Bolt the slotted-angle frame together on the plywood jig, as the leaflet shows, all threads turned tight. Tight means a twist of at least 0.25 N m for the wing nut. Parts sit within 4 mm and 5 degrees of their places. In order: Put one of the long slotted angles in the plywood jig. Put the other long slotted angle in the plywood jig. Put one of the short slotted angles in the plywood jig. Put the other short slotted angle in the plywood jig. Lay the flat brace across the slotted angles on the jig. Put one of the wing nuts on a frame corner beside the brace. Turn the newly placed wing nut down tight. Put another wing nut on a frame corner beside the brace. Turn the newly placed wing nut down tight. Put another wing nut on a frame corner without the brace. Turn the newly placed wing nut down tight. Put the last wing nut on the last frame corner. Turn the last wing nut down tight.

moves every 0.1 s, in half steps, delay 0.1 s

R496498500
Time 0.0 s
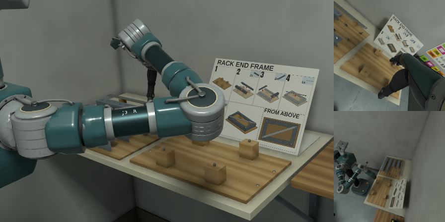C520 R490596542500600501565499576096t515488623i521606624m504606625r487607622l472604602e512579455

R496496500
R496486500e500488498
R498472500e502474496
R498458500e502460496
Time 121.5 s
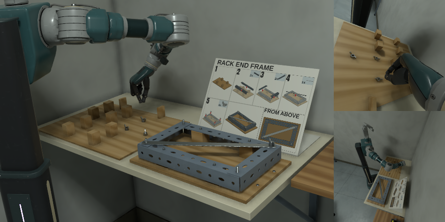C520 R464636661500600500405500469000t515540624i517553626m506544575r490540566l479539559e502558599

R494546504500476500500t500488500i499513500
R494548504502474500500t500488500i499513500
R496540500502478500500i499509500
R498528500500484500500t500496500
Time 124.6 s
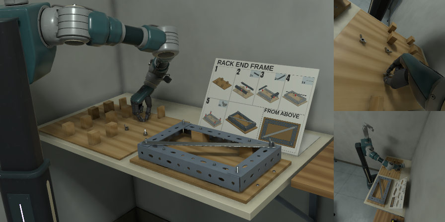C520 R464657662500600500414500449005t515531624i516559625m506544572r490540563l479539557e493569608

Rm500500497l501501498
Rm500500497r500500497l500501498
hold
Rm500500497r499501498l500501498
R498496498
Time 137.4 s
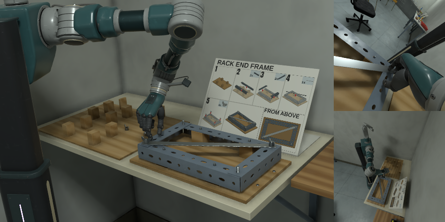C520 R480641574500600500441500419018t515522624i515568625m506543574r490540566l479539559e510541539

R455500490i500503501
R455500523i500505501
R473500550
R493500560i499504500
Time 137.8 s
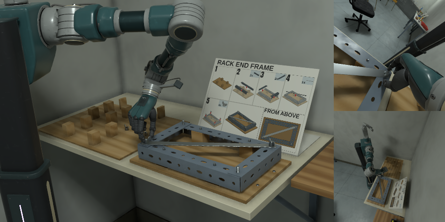C520 R472641573500600500441500419019t515523624i516570625m506543574r490540566l479539559e510542539

R519500549i499501500
R538500526i499497500
R542500492i500495500
R532500462i500493499
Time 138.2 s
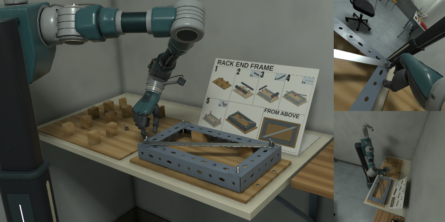C520 R477641582500600500441500419023t515523624i514577626m506543574r490540566l479539559e511544545

R511500443i501493499
R487500441i501495499
R466502460i501500500
R455500488i500504501
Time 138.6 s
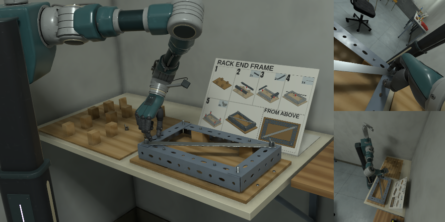C520 R478641572500600500441500419017t515522624i515565624m506543574r490540566l479539559e509540538

R461500522i500506501
R474500540i499507501
R486500535i498506501
hold
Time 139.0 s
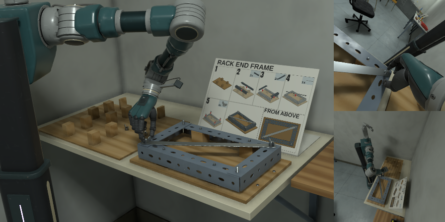C520 R473641574500600499442500419020t515523624i517573626m506543574r490540566l479539559e510542541

hold
R489500513i497497500
R489500511t500502500i497500499
R490500505500502502500t500505500
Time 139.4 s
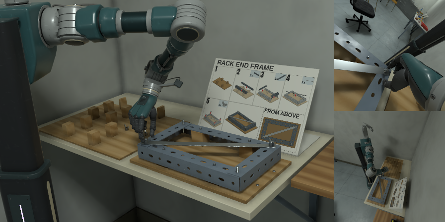C520 R473641575500600499442500418022t515523624i518575626m506543574r490540566l479539559e511543543

R490502497t500504500i498497499
R492500492498504504500i498492499m500500499r500500499
R495500488496504504500t501507498i500486498m500500497r500500497l500501498
R497500488t501513496i501482496l501500497
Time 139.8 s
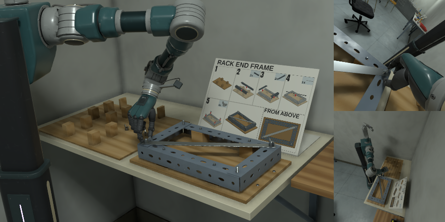C520 R472642574499600498442497419016t515527624i516572625m506543574r491540566l479539559e510542542

R497498490498504502500t501513496m500500497r500500497l501501497
R498498494t501511497i501486496m500500497r500500497l501501497
R500500496498504500500t500507499m500500497
R500500496498516500500t500502500i499495499m500500497r500500497l500500498
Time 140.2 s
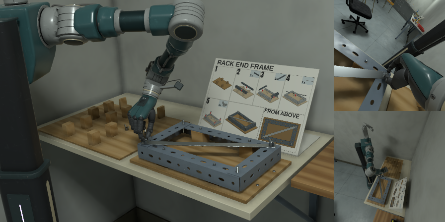C520 R472641572497600497440496420000t516537621i517560623m506543570r491540562l479540555e510542541

R500500498500532500500t501501501i500497500m500500497r500500497l500500498
R498502498500546500500t502504500i500496500m500500497l500500498e490492465
R496502498500558500500t503508498i501493498m500500497r499501497l500501498
R496504500500564500500t504511497i500491497l500501498
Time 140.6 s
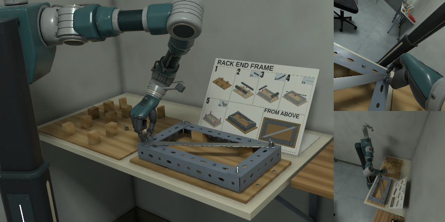C520 R472641571496600496422495437000t512536622i517557623m506543566r491540559l479540553e509540537

R496504500500564500500t505512497i500491497m500501498
R498502502502562500500t506511498i500492498r500501499l500501499
R498502502502560498500t507510498i500494498r500502499e477486451
R496504504502560498500t508507499i500495499m500501499
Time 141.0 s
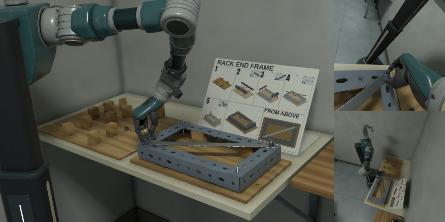C520 R473641571495600499403495477000t507537622i517556623m506544563r490541557l478542551e506536527

R496504506500560500500t509503500i499497500
R498504506500558500500t510501501i499500501
R500504506502556500500t511501501i499502501m500500502r500500501l500499501e476492461
R500504506502554498500t511500501i498504501m500499504r500500503l501499502
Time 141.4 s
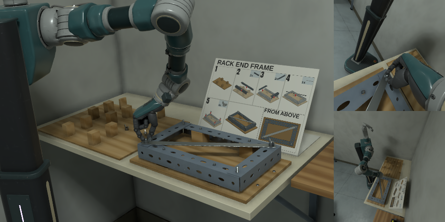C520 R472641570494600500402494517000t504535622i518555624m506545563r490542556l478542551e501533519

R500504506500552498500t511499501m500499505r500499504l501499503e474498461
R500504508500552498500i498505501m500499504r500499504l501499503
R502504508502548500500t513498502m500500504r500499503l500499503
R504504508502532500500t513498502m500500503r500499503l500499503
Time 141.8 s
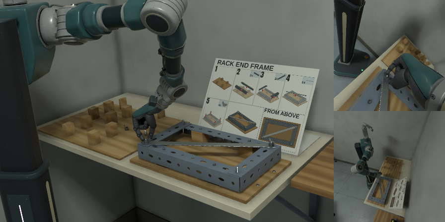C520 R472641570495600502413495550000t502535622i518554623m506544568r490541560l479540555e496531511

R504504508i497507502m500500503
R504504508500508498500r500500502
Rm500500502l500500501
Rr500500501
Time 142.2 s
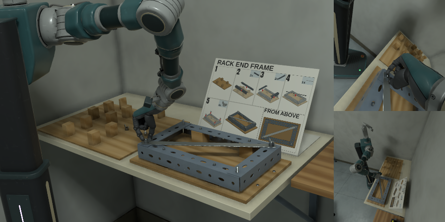C520 R472641570495600503418495557000t501536621i518554623m506544571r490541563l479540557e494531508

R504504508502498498500r500500501
R504504508502466498500e517512519
R504504508502432500500t511497503i498507502l501500501e539518552
R502504508500414500500t510496502i498508502m500500501r500500501e548518567
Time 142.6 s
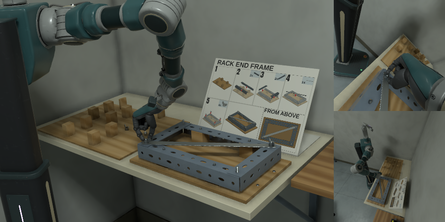C520 R472641570495600503409495542000t504535622i517555624m506544572r490541564l478540558e495531510

R500500508500414500500t509493502i498510502e542520564
R498476504500444500500t506493501i498510501m500500502r500500502l500500501e515506525
R496448504t504494501i498509501e491486488
R494424508t501497500i499505500e476478463
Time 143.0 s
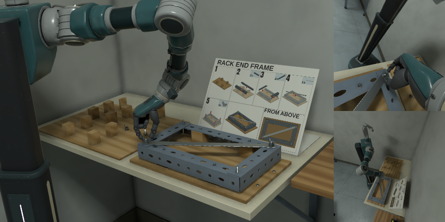C520 R473638572494600500400494494011t515528624i516565625m506544574r490541566l479539559e502534521

R493420524500502498500i499502500e480484473
R492448569500506496500e511508517
R490482613498508496500i500499500e544536568
R490504637498510498500e556548599
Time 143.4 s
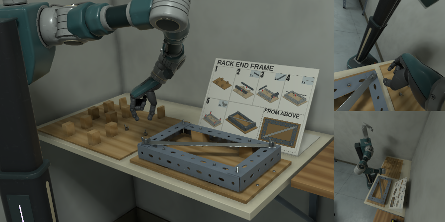C520 R471625580496600501400496497014t515526624i515568625m507544575r490541566l479539559e500531517

R488508639500512496500e548546603
R484508635502512496500e536544608
R483512631502510496500
R486540613502510496500
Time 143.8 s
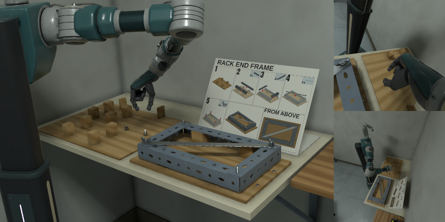C520 R469626610498600500400498505014t515526624i515567625m507544574r490541566l479539559e510541539

R491568589502508496500
R495586548
R497588514
R498570496
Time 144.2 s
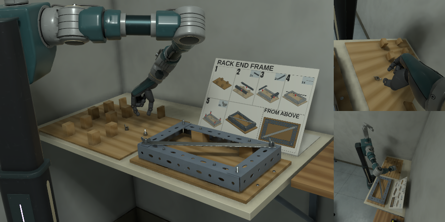C520 R467641626500600499400500509014t515526624i515567625m507544574r490541566l479539559e512549560

R498546494
R498522496
hold
hold
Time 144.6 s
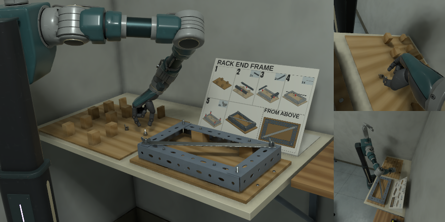C520 R468649625500600500400500509014t515526624i515567625m507544574r490541566l479539559e512553564

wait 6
R498498496
hold
hold
hold
R496512496
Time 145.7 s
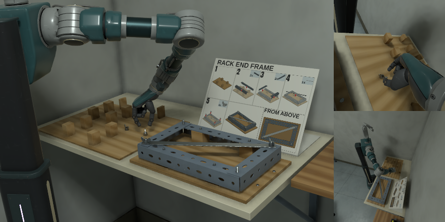C520 R468649625500600500400500509014t515526624i515567625m507544574r490541566l479539559e512553564

R496526496
R496530496
R498526498
R498524498
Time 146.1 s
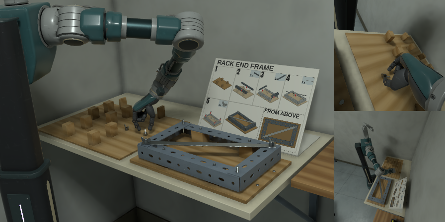C520 R467654625500600500400500509014t515526624i515567625m507544575r490541566l479539559e512555566

R498520498
hold
R498502498
hold
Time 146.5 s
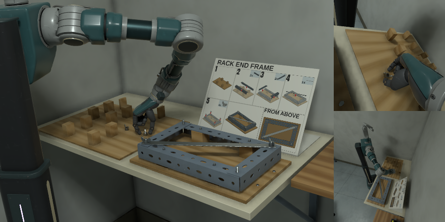C520 R467658625500600500400500509014t515526624i515567625m507544574r490541566l479539559e511556568

Rt500505500i500495500
hold
Rt500505500i500494500
Rt500504500i501494500
Rt500504500i501494500
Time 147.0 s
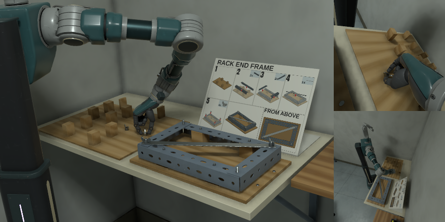C520 R467658625500600500400500509007t515531624i515562626m507544574r490541566l479539559e511556567

Rt500501499i500498499
Rt500505498i501494498m500500498r500500498l500500499
R498500498t500507497i501493497m500500497r500500497l500500497
Rt501508498
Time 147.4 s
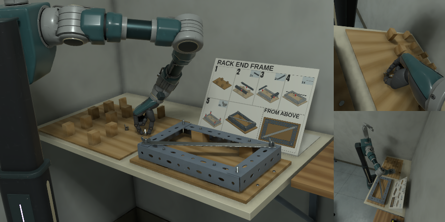C520 R467658625500600500400500509005t515531624i516560625m507544574r490541565l479539559e511556567

Rm500500497r500500497
Rm500500497r500500497l501501498
Rm500500497l501501498
Rm500500497r500500497l501501498
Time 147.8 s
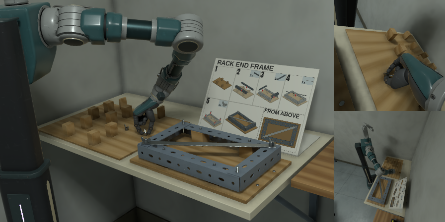C520 R467658625500600500400500509005t515532624i516560625m507544570r490541562l479540556e511557567

Rm500500497l500500498
hold
R498490498m500500497r500501498l500501498
R498472498
R498450500
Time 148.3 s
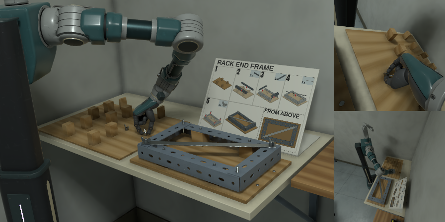C520 R467657625500600500400500509005t515532624i516560625m507544566r490541559l479541553e511556567

R496428500
R500406494
R507388482r499501499
R526398456498496500500
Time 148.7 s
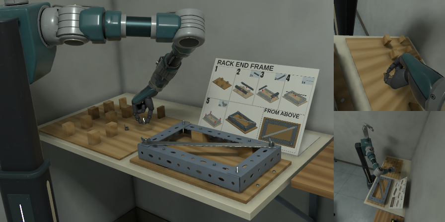C520 R468643624500600501400500509005t515532624i516560625m507544565r491541558l479541552e512551560

R546432421498492500500
R562466394500488502500e484464399
R570488384500488502500e474468401
R570496384498488500500e471474409
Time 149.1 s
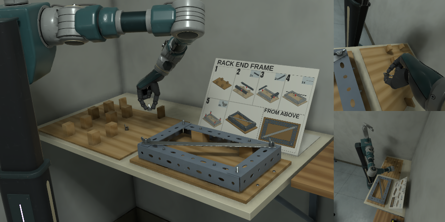C520 R477628610500600501400500504005t515532624i516560625m507544565r490542557l479542552e510542541

R570498382498488500500
R572498382498486500500
R572498382498486500500
R572498384498488500500e469478448
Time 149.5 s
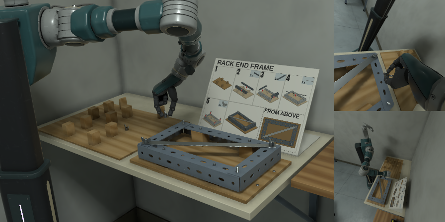C520 R492627585500600501400500495005t515532624i516560625m507544565r490542557l479542552e504535523

R572498384498488500500e471482456
R572498384498488500500e476486465
R572498382498488498500e478488471
R572498384500488498500e485492481
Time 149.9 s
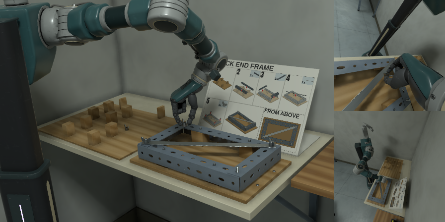C520 R508627561499600501401499486005t515532624i516560625m507544565r490542557l479542552e497531513

R572498384498486500500e491494490
R572498384498486500500e498504496
R572498386498488498500e502508500
R570498390498488498500e508514508
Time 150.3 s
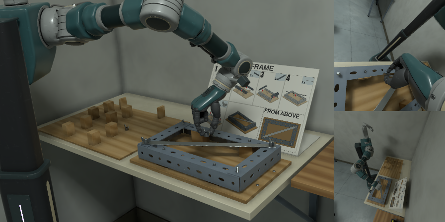C520 R523626536499600501403499477005t515532624i516560625m507544565r490542557l479542552e494529509

R564500396498488498500
R553512417498490498500
R537532444498492498500
R520544471t503507498
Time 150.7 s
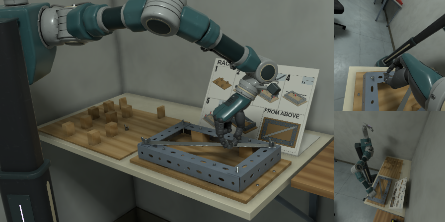C520 R537627515499600501405500470005t515532624i516560625m507544565r490542557l479542552e495532510

R508542492
R502528500
R498512502
Rt500507498
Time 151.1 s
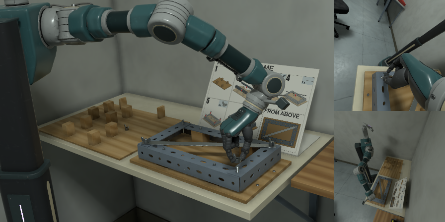C520 R540636510500600501405500468005t517532624i516560625m507544565r490542557l479542552e499538514

hold
hold
hold
hold
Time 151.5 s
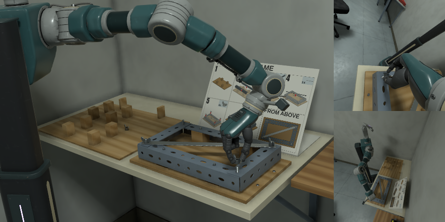C520 R540636511500600500405500468005t517532624i516560625m507544565r490542557l479542552e499538514

hold
Rt499506498
hold
R496498504
R496498506
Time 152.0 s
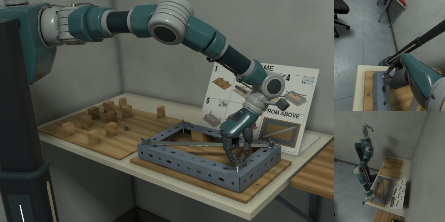C520 R540636511500600500405500468005t516532624i516560625m507544565r490542557l479542552e499538514

hold
hold
hold
R498504502
R500510504
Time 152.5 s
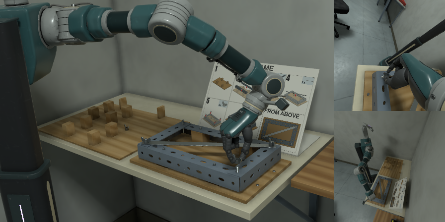C520 R540636511500600500405500468005t515532624i516560625m507544565r490542557l479542552e499538514

R500512504
R498508502
R498504502
R498502500
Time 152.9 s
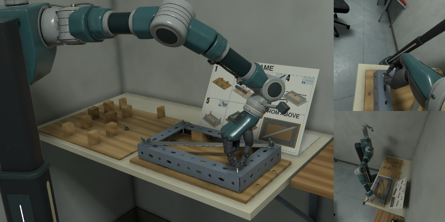C520 R540639511500600500405500468005t515532624i516560625m507544565r490542557l479542552e500540516

R496500500
R494500502
R492500504
R492500506
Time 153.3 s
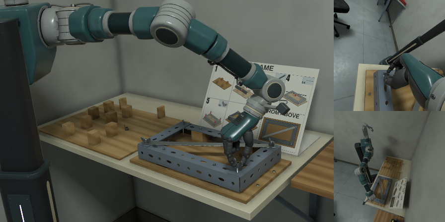C520 R540639511500600500405500468005t515532624i516560625m507544565r490542557l479542552e500540516

R496500506
R502500504
R500502502e504518504
R498502500e502514502
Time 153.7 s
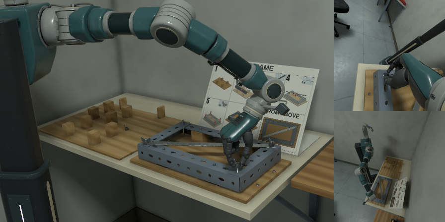C520 R540640511500600500405500468005t515532624i516560625m507544565r490542557l479542552e500540516

R496502500
R498502502t502505500i501494499
hold
Rr500500501l500499501
